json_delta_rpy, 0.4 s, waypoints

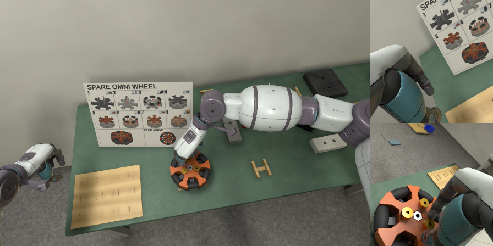R 695 45 887, -1 4 -100, -31 95 4, 11, tips 21 36 153, 24 79 155, 9 56 87. L 780 469 990, 0 0 -100, -97 24 0, 14, tips 21 -34 153, 23 -82 155, 8 -54 93. Base. Camera 397 148 1687, 48 -16 -86, -36 -93 -3

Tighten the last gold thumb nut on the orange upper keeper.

{"right": {"position": {"x": 0.2, "y": 0.1, "z": -0.1}, "grip": 0.00, "thumb": {"thumb_x": -16.3, "thumb_y": 9.2, "thumb_z": -0.8}, "index": {"index_x": 15.2, "index_y": -9.4, "index_z": -0.8}, "middle": {"middle_x": 0.0, "middle_y": 0.0, "middle_z": 0.1}}, "left": {"position": {"x": 0.1, "y": 0.0, "z": -0.2}, "grip": 0.12, "thumb": {"thumb_x": -0.2, "thumb_y": 0.2, "thumb_z": 0.0}, "index": {"index_x": -0.3, "index_y": 0.1, "index_z": 0.0}, "middle": {"middle_x": -0.1, "middle_y": 0.0, "middle_z": 0.1}}}
